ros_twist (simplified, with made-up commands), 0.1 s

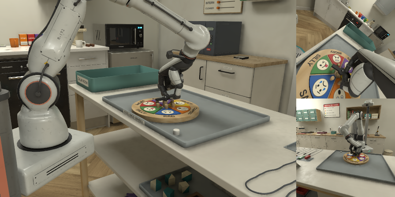R 487 -264 56, 0 -2 -100, 51 86 -1, 0, tips 25 51 154, 26 79 156, 9 64 89, -15 61 79, -31 59 72. Base. Camera -505 -677 366, 85 44 -28, 46 -89 1

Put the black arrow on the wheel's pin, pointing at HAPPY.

twist: {linear: {x: 0.000, y: 0.000, z: 0.000}, angular: {x: 0.00, y: 0.00, z: 0.00}}
gripper: {position: 0.000}
thumb: {thumb_x: 0.000, thumb_y: 0.000, thumb_z: 0.000}
index: {index_x: 0.000, index_y: 0.000, index_z: 0.000}
middle: {middle_x: 0.000, middle_y: 0.000, middle_z: 0.000}
ring: {ring_x: 0.000, ring_y: 0.000, ring_z: 0.000}
little: {little_x: 0.000, little_y: 0.000, little_z: 0.000}
cmd_vel: {linear: {x: 0.000, y: 0.000}, angular: {z: 0.00}}
